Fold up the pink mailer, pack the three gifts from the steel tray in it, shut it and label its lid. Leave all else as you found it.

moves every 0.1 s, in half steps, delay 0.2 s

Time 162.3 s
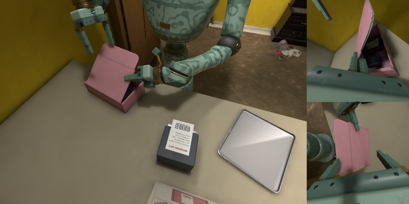C553 R450581377520594471453483413110e425570451 L465604361407530519536580547005e575592394

R555504470521514494500
R530502484
hold
R502498499499500498500
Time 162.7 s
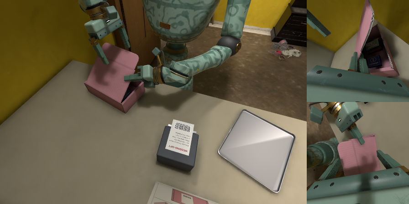C553 R462583370521596484444499417110e430563439 L465604361407530519536580547005e575592394

hold
R503502497
R520518486500498500500
R535534475
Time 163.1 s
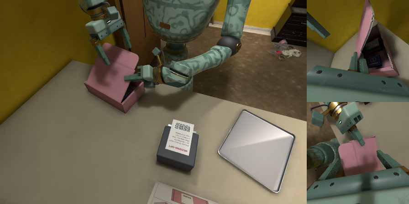C553 R463583370522596484444499417110e430563439 L465604361407530519536580547005e575592394

R527546481500498500500
R510552492e534534510
R497556497e532536515
R496554495
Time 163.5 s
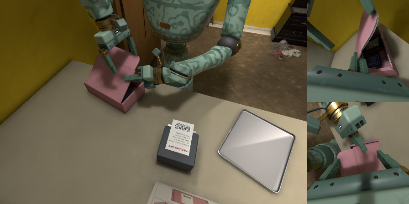C553 R468590366523596485445500416110e436566437 L466604361407531519536581547005e575592394

R489548487 L499498503
R486542480
R482534475
R479522474
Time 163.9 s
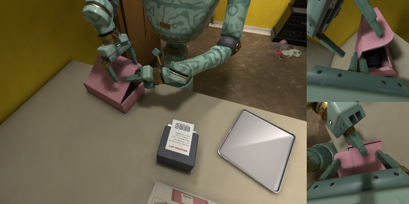C553 R466602364524596486445501416110e442572438 L465605361407531518536581547005e575592394

R482512475
R483508479 L503502507501504502500
R492514490494502502500 L505514513488504509500
R501522502491502506500 L508524516476502516500
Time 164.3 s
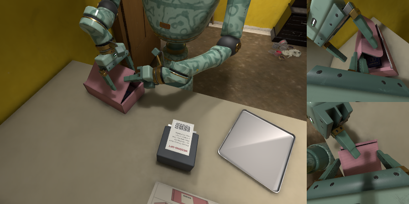C553 R463606359523596485445500416110e444570436 L465604361407530519536581547005e575592394

R506516509490502506500 L508526516476502516500
R506508509491504506500 L505522513481502512500
R504502509491504506500 L504520509484502508500
R506500509491502506500 L504520509484502508500
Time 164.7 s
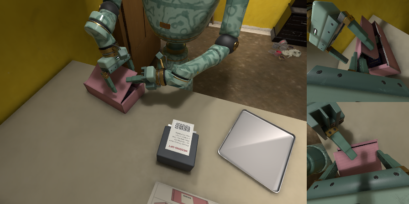C553 R464610360519596480444494418110e444575440 L467608363404522514526591533005e575594401

R506500509491502506500 L504520509484502508500
R503500507493504503500 L503518507486502508500
R501500504494502502500 L502514506
R501500502
